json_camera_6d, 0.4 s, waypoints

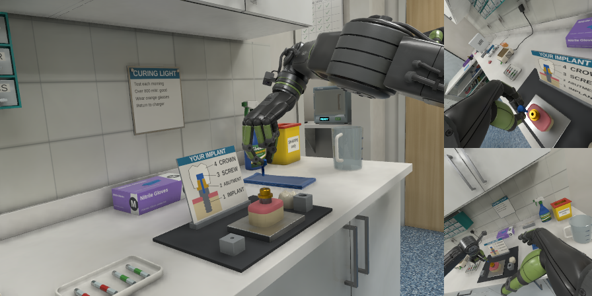R 455 -223 847, -72 56 -40, -53 -7 85, 96, tips 15 -12 123, 21 106 124, 4 106 125, -13 107 122, -28 104 102. L 86 21 731, 8 99 14, 88 -13 45, 11, tips 15 -34 124, 24 -61 125, 6 -59 125, -10 -43 56, -22 -42 51. Camera 292, -7 -99 -14
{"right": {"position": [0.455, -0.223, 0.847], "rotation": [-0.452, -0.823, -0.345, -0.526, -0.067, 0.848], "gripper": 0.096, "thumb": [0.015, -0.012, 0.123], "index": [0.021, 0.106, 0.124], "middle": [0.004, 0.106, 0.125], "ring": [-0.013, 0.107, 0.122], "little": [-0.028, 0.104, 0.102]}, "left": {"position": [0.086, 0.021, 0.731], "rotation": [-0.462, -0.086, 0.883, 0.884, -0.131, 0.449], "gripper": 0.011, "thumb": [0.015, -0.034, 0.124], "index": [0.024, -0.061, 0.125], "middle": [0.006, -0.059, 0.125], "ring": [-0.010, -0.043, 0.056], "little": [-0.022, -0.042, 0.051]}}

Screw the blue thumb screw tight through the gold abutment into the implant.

{"right": {"position": [0.455, -0.223, 0.846], "rotation": [-0.452, -0.822, -0.346, -0.526, -0.068, 0.848], "gripper": 0.096, "thumb": [0.015, -0.012, 0.123], "index": [0.021, 0.106, 0.124], "middle": [0.004, 0.106, 0.125], "ring": [-0.013, 0.107, 0.122], "little": [-0.028, 0.104, 0.102]}, "left": {"position": [0.089, 0.032, 0.736], "rotation": [-0.494, -0.087, 0.865, 0.866, -0.137, 0.481], "gripper": 0.000, "thumb": [0.016, -0.042, 0.121], "index": [0.023, -0.055, 0.123], "middle": [0.006, -0.056, 0.123], "ring": [-0.011, -0.043, 0.055], "little": [-0.021, -0.041, 0.051]}}
